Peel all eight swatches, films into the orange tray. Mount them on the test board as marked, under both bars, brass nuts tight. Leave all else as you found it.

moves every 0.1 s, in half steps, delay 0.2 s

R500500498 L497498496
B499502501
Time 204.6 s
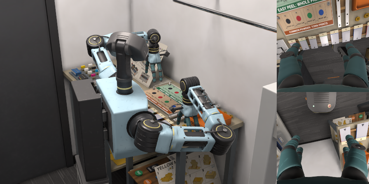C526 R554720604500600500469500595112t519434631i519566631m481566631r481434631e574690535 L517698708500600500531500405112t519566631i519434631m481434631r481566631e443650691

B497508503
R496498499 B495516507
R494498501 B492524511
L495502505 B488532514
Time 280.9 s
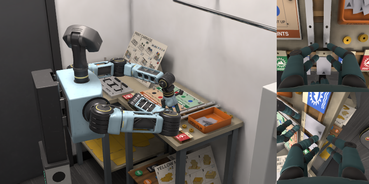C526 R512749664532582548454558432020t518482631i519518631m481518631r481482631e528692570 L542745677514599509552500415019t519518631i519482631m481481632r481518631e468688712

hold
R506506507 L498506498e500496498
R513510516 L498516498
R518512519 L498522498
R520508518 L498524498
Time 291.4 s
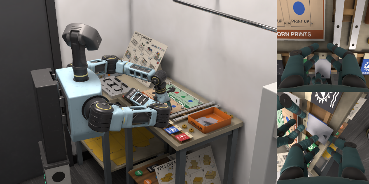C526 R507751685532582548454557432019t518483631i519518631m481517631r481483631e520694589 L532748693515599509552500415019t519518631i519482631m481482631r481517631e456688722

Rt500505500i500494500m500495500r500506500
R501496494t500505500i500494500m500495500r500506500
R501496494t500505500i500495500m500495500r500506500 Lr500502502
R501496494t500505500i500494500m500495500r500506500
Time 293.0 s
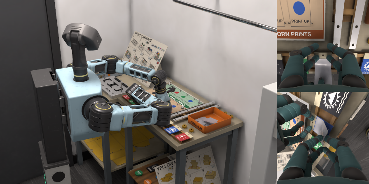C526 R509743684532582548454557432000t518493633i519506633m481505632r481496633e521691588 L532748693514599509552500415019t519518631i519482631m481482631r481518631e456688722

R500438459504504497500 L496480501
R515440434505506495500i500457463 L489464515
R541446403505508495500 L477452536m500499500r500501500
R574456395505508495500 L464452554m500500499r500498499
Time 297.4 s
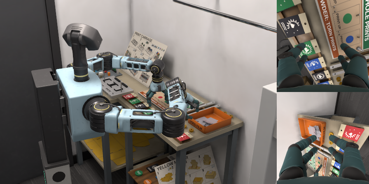C526 R559720638540585534430553451030t519477631i519523631m481523631r481477631e530678543 L524740709503600507594495534088t519552631i519448631m481448631r481552631e449685726

R440496333483518524500 L500504502494418499500
R443498334483518524500 L500504502492418500500
R443500334483516524500 L500504502492420500500
R443500334483516524500 L500504500494430499500
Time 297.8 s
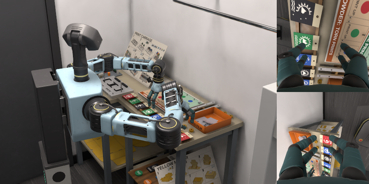C526 R551720614534591525421542454030t519477631i519523631m481523631r481477631e525677527 L525741709500600504572497569088t519552631i519448631m481448631r481552631e450686726

R443500336485516524500 L500504500496444499500
R447500348484516522500 L500502500498466498500
R453500365486514519500
R461500394489512517500
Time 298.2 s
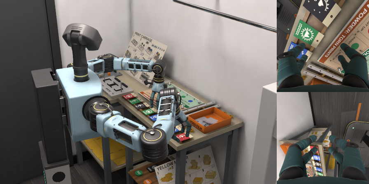C526 R542720583523596513412527460030t519477631i519523631m481523631r481477631e507676503 L525742709500600500539500592088t519552631i519448631m481448631r481552631e450688726

R471500422490508512500
R482498455
hold
hold
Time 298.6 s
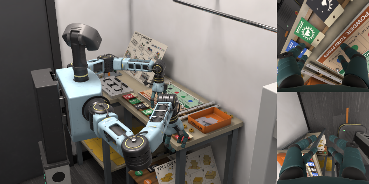C526 R537720569517598507409519464030t519477631i519523631m481523631r481477631e496676495 L525742709500600500537500593088t519552631i519448631m481448631r481552631e450688726

R498500498
hold
hold
hold
hold
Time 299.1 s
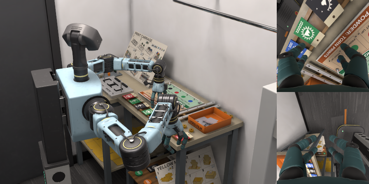C526 R536720568516598506409517463030t519477631i519523631m481523631r481477631e495676495 L525742709500600500537500593088t519552631i519448631m481448631r481552631e450688726

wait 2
R498496500 L498496500
R498486500e502486502 L498486500e502486500
R498472500e502472502 L498472500e502470500
R498456500e502456502 L498456500e502454500
R496442501e502448502 L498442498e502446500
R496434501e505444503 L498432498e502442500
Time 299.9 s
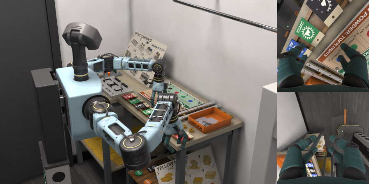C526 R536718568516598506409517463030t519477631i519523631m481523631r481477631e496674495 L525740710500600500537500593088t519552631i519448631m481448631r481552631e450686726

R498434500e505444503 L498434498e502442500
R498440500e504446501 L498440500e502446500
R498446500e502448502 L498448500e502448500
R498448500e502448502 L498448500e502450500
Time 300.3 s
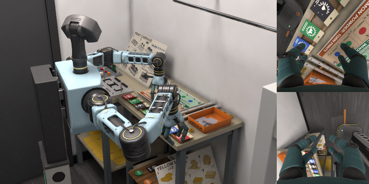C526 R536708568516598506409517463030t519477631i519523631m481523631r481477631e496665496 L525730709500600500537500593088t519552631i519448631m481448631r481552631e450677726

R498450498e502450502 L498450498e502450498
R498450498e502450502 L498448498e502450498
R498450498e502450502 L498448498e502450498
R498446500e502448502 L498446500e502448498
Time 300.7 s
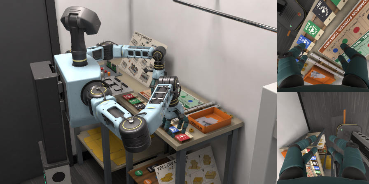C526 R536698568516598506409517463030t519477631i519523631m481523631r481477631e496655496 L525720709500600500537500593088t519552631i519448631m481448631r481552631e450666726

R498446500e502446502 L498448500e502448500
R498446500e502446502 L496446501e502446500
R498448500e502446502 L496448501e502448500
R498454500e500448500 L498454500e502450498
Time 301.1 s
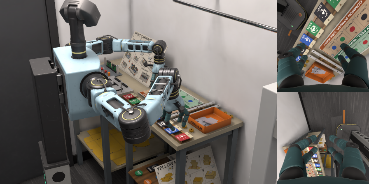C526 R536691568516598506409517463030t519477631i519523631m481523631r481477631e496648496 L525713709500600500537500593088t519552631i519448631m481448631r481552631e450659726

R496468499e500456500 L498468498e504460497
R496482499
hold
L498496500
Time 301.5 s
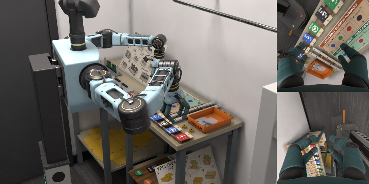C526 R536683568516598506409517463030t519477631i519523631m481523631r481477631e496638495 L525705709500600500537500593088t519552631i519448631m481448631r481552631e450650726

hold
R498498500
R498498500
hold
B501502495
B502507484
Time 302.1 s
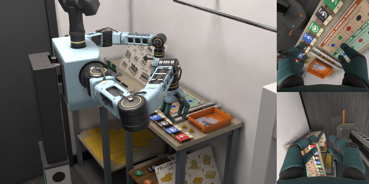C526 R536683568516598506409517463030t519477631i519523631m481523631r481477631e496638495 L525705709500600500537500593088t519552631i519448631m481448631r481552631e450650726

B504513470
B507518457
B509522446
B511526436
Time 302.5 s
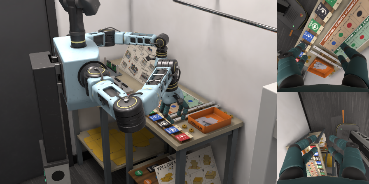C526 R534683564517598506407517469030t519477631i519523631m481523631r481477631e487638495 L531704706500600500543500590088t519552631i519448631m481448631r481552631e459650728

B512529429
B513531425
B513531423
B513531424
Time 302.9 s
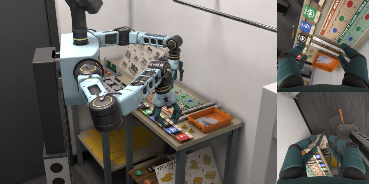C526 R527683558517598503403517485030t519477631i519523631m481523631r481477631e471638496 L547705698500600500557500582088t519552631i519448631m481448631r481552631e477650731

B512530427
B511527433
B509524441
B507520452
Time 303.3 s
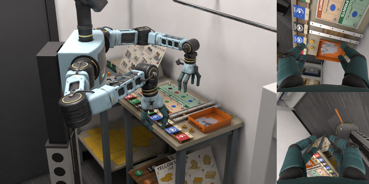C526 R513682550517598498402517509030t519477631i519523631m481523631r481477631e441638505 L568705681500600500575500566088t519552631i519448631m481448631r481552631e511650729

B506515465
B504509478
hold
hold
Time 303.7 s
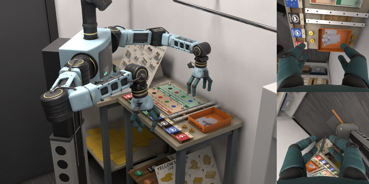C526 R506682548517598496404517521030t519477631i519523631m481523631r481477631e432638510 L576705671500600500583500556088t519552631i519448631m481448631r481552631e522650726

hold
hold
hold
hold
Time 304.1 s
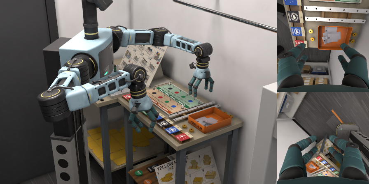C526 R505682547517598496404517522030t519477631i519523631m481523631r481477631e430638511 L577704669500600500584500555088t519552631i519448631m481448631r481552631e524650726

L487518486
L472538465
L452564439500498500500
L440586421
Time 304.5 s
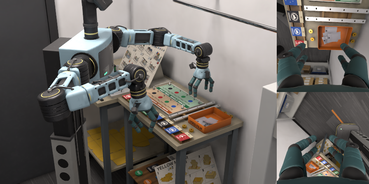C526 R505682547517598496404517522030t519477631i519523631m481523631r481477631e430638511 L576706668500600500584500555088t519552631i519448631m481448631r481552631e524651725

L429600407
L426606403498498500500
L426606403
L429602407498498500500
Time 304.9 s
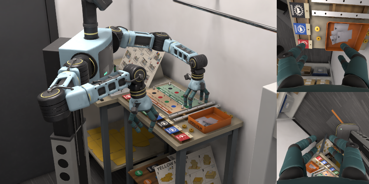C526 R505682547517598496404517522030t519477631i519523631m481523631r481477631e430638511 L567720655500600501583500556088t519552631i519448631m481448631r481552631e526658718

L441596424
L454586444
L471572467
L484558483
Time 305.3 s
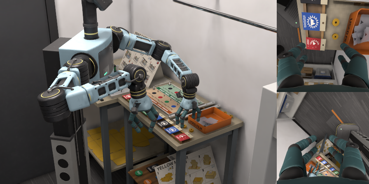C526 R505682547517598496404517522030t519477631i519523631m481523631r481477631e430638511 L557735642499600500583500556088t519552631i519448631m481448631r481552631e526665710

L493538495
hold
hold
hold
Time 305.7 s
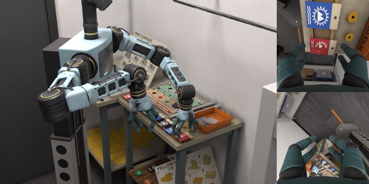C526 R505683547517598496404517522030t519477631i519523631m481523631r481477631e430638511 L554746637499600500582500557088t519552631i519448631m481448631r481552631e525670705

hold
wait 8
L497506505500510498500
L497514507500520498500
L495524507500520500500
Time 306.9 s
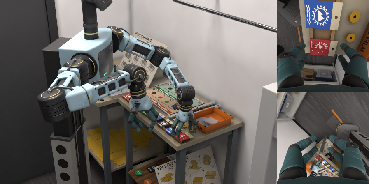C526 R505683547517598496404517522030t519477631i519523631m481523631r481477631e430638511 L554747637500600500583500556088t519552631i519448631m481448631r481552631e525670705

L497528505
L496522503
L498512502
hold
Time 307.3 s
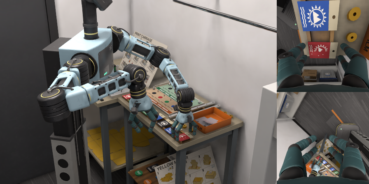C526 R505682547517598496404517522030t519477631i519523631m481523631r481477631e430638511 L554750638500600500587500548088t519552631i519448631m481448631r481552631e524671705

hold
hold
Lt500495500i500505500m500505500r500495500
Lt500489500i500511500m500511500r500489500
Lt500489500i500511500m500511500r500489500
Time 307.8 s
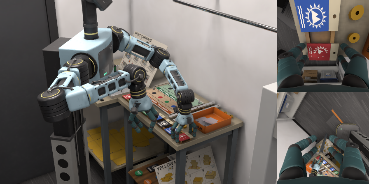C526 R505682547517598496404517522030t519477631i519523631m481523631r481477631e430638511 L554752638500600500588500548086t519551631i519449631m481449631r481551631e524672704

Lt500498500i500501500m500500499r500500499
Lt500498500i500507500m500506500r500495500
Lt500494500i500514500m500514500r500487500
L498496502t500490500i500519500m500519500r500482500
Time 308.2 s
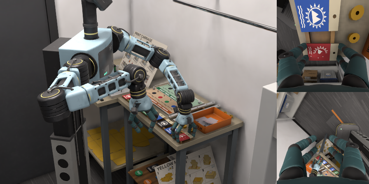C526 R505683547517598496404517522030t519477631i519523631m481523631r481477631e430638511 L554752638500600500588500548077t519546631i519453631m481453631r481547631e524672704

L498476502m500517500r500483500
L499452504i500517500
L495436517
L492432539
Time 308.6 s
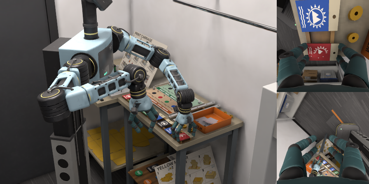C526 R505683547517598496404517522030t519477631i519523631m481523631r481477631e430638511 L554749638500600500588500548075t519545631i519454631m481455631r481546631e525671705

L482452579
L476472618500498500500
L469490645
L466498658e446462630
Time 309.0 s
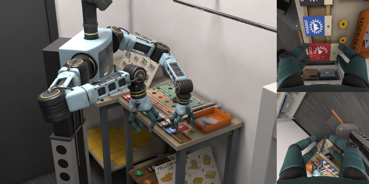C526 R505683547517598496404517522030t519477631i519523631m481523631r481477631e430638511 L551740648501600500588500548075t519545631i519454631m481455631r481546631e523666717

L463500663500498502500
L463500663
L463500663
L463500665502498502500
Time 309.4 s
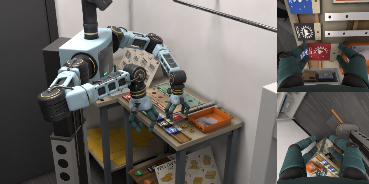C526 R505682547517598496404517522030t519477631i519523631m481523631r481477631e430638511 L547739670501600499587500549075t519545631i519454631m481455631r481546631e516662734

L463500665
L465500663
L465500663500498502500
L464500661
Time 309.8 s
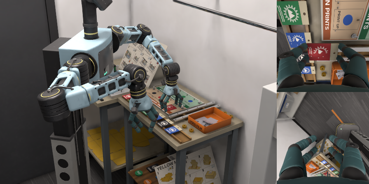C526 R505682547517598496404517522030t519477631i519523631m481523631r481477631e430638511 L540740700500600500587500550075t519545631i519454631m481455631r481546631e496651754

L465498663500498500500
L466498660502498500500
L467498654
L468502642502498500500e443466512
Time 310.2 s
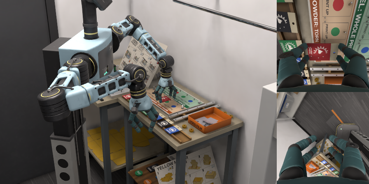C526 R505682547517598496404517522030t519477631i519523631m481523631r481477631e430638511 L535740724500600499586500551075t519545631i519454631m481455631r481546631e484643760

L473516614
L481530584502498500500
L488542550
L493544524
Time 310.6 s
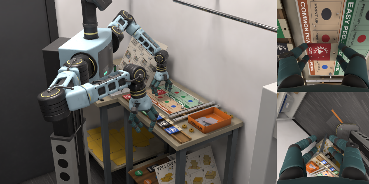C526 R505682547517598496404517522030t519477631i519523631m481523631r481477631e430638511 L530741746500600499586500551075t519545631i519454631m481455631r481546631e474636762

L495532507
hold
hold
L498500500
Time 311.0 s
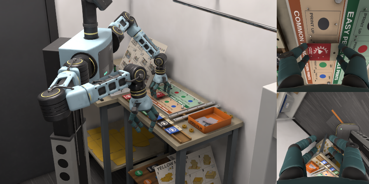C526 R505682547517598496404517522030t519477631i519523631m481523631r481477631e431638511 L529748750500600500585500552075t519545631i519454631m481455631r481546631e476638762

hold
hold
hold
hold
hold
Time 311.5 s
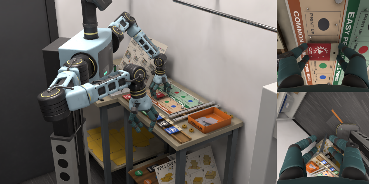C526 R505682547517598496404517522030t519477631i519523631m481523631r481477631e430638511 L529748751500600500585500552075t519545631i519454631m481455631r481546631e476638762

hold
hold
L498498498
L497498496
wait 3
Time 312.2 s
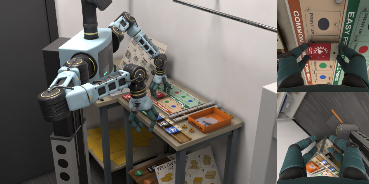C526 R505682547517598496404517522030t519477631i519523631m481523631r481477631e430638511 L529748750500600500585500552075t519545631i519454631m481455631r481546631e476638762

hold
L498502498
L498504498
L498508498
L498510500
L498512500
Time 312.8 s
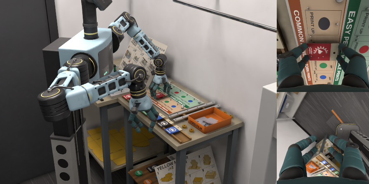C526 R505682547517598496404517522030t519477631i519523631m481523631r481477631e430638511 L529749750500600500585500552075t519545631i519454631m481455631r481546631e477638762

L498512500
hold
hold
hold
